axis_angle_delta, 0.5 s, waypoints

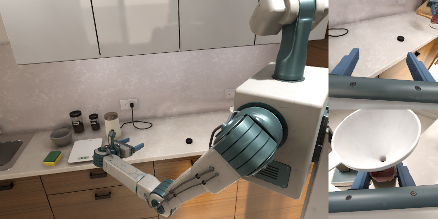R 382 -512 1033, -1 87 -49, 100 1 0, 41. L 696 -14 1063, 4 -98 -20, -100 -5 0, 85. Camera -77 692 1730, 57 -70 -43, -79 -61 -5

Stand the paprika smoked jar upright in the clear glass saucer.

right position: -8.4 -10.1 -1.7; rotation: -0.63 0.05 -0.78 0.8; gripper: 3.2
left position: 0.0 0.0 0.0
